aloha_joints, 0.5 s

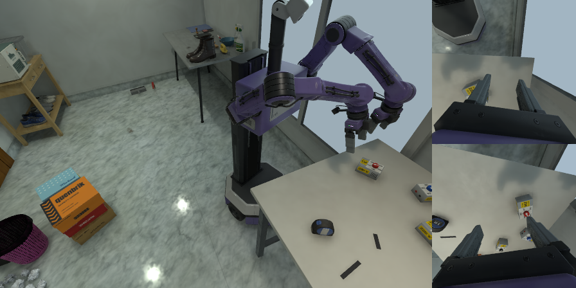R joints 135 10 61 100 96 74 -126, 479 28 198, 30 3 -95, -4 100 2, 94. L joints 156 -11 1 102 19 -68 -1, 484 229 166, -8 17 -98, 43 90 13, 56. Torso joints 635. Base. Camera 644 -780 831, -61 41 -67, 63 77 -9
[2.716, -0.192, 0.017, 1.786, 0.328, -1.193, -0.019, 0.59, 2.361, 0.171, 1.060, 1.741, 1.669, 1.288, -2.197, 1.00, 0.635, 0.000, 0.000, 0.000]

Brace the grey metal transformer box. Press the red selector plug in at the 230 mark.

[2.279, -0.239, 0.250, 1.137, 0.170, -1.665, 0.061, 0.40, 2.340, -0.122, 0.972, 1.788, 1.292, 1.029, -1.601, 1.00, 0.635, 0.000, 0.000, 0.000]
